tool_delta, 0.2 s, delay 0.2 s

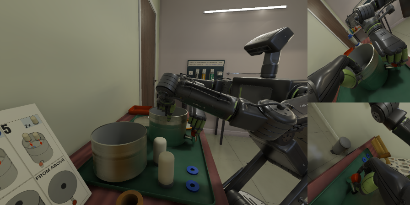R 200 282 606, -21 98 0, 4 0 -100, 14, tips 14 26 124, 16 66 125, 6 44 63, -10 41 57, -22 41 51. L 70 209 586, 1 97 25, -5 25 -97, 0, tips 15 -41 122, 24 -53 125, 7 -54 123, -10 -43 56, -22 -42 51. Base. Camera 359, 0 23 97, 100 -1 0

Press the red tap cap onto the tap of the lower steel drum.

R497500487500500500486t505525492i503478492m500500500r499501499l500500500 L500500501500500500501t505467482i494523487m498517489r500500500l500500500 B500500500
